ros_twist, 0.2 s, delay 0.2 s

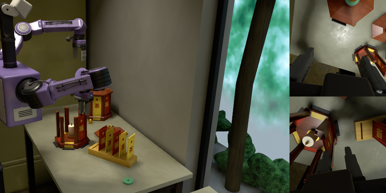R 398 -100 216, 0 0 -100, 35 -94 0, 29. L 580 261 436, 0 0 -100, 0 -100 0, 94. Base. Camera -452 -1529 885, 64 70 -32, 75 -66 5

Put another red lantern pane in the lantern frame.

right_twist: {linear: {x: 0.049, y: -0.211, z: -0.035}, angular: {x: 0.00, y: 0.00, z: 0.00}}
right_gripper: {position: 0.030}
left_twist: {linear: {x: 0.000, y: 0.000, z: 0.000}, angular: {x: 0.00, y: 0.00, z: 0.00}}
left_gripper: {position: 0.094}
cmd_vel: {linear: {x: 0.000, y: 0.000}, angular: {z: 0.00}}
